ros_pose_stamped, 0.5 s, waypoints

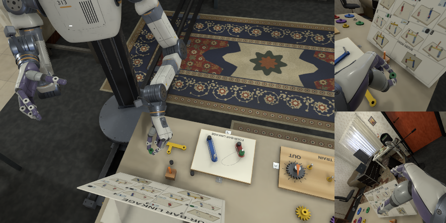R 553 -35 431, 54 81 -21, 82 -57 -7, 96, tips 15 -12 123, 21 106 124, 4 106 125, -13 107 122, -28 104 102. L 577 204 74, 42 -51 -75, -77 -63 0, 5, tips 15 -31 124, 16 -59 125, 6 -44 66, -10 -41 57, -21 -40 53. Base. Camera 1022 315 949, -58 -3 -82, 9 99 -10
right_pose: {position: {x: 0.5530, y: -0.0352, z: 0.4315}, orientation: {x: -0.699, y: -0.342, z: -0.544, w: 0.314}}
right_gripper: {position: 0.0960}
right_thumb: {thumb_x: 0.0149, thumb_y: -0.0120, thumb_z: 0.1231}
right_index: {index_x: 0.0211, index_y: 0.1056, index_z: 0.1242}
right_middle: {middle_x: 0.0039, middle_y: 0.1063, middle_z: 0.1253}
right_ring: {ring_x: -0.0125, ring_y: 0.1067, ring_z: 0.1216}
right_little: {little_x: -0.0281, little_y: 0.1044, little_z: 0.1022}
left_pose: {position: {x: 0.5766, y: 0.2042, z: 0.0741}, orientation: {x: 0.846, y: -0.401, z: 0.318, w: 0.152}}
left_gripper: {position: 0.0051}
left_thumb: {thumb_x: 0.0152, thumb_y: -0.0311, thumb_z: 0.1241}
left_index: {index_x: 0.0157, index_y: -0.0587, index_z: 0.1253}
left_middle: {middle_x: 0.0064, middle_y: -0.0438, middle_z: 0.0658}
left_ring: {ring_x: -0.0095, ring_y: -0.0410, ring_z: 0.0574}
left_little: {little_x: -0.0213, little_y: -0.0401, little_z: 0.0526}
base: {forward: 0.0000, left: 0.0000, turn_left: 0.000}

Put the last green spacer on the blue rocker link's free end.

right_pose: {position: {x: 0.5531, y: -0.0351, z: 0.4313}, orientation: {x: -0.699, y: -0.342, z: -0.543, w: 0.314}}
left_pose: {position: {x: 0.5957, y: 0.3206, z: 0.0891}, orientation: {x: 0.900, y: -0.258, z: 0.336, w: 0.099}}
left_gripper: {position: 0.0000}
left_thumb: {thumb_x: 0.0173, thumb_y: -0.0513, thumb_z: 0.1170}
left_index: {index_x: 0.0189, index_y: -0.0408, index_z: 0.1181}
left_middle: {middle_x: 0.0065, middle_y: -0.0448, middle_z: 0.0633}
left_ring: {ring_x: -0.0104, ring_y: -0.0429, ring_z: 0.0559}
left_little: {little_x: -0.0213, little_y: -0.0410, little_z: 0.0512}
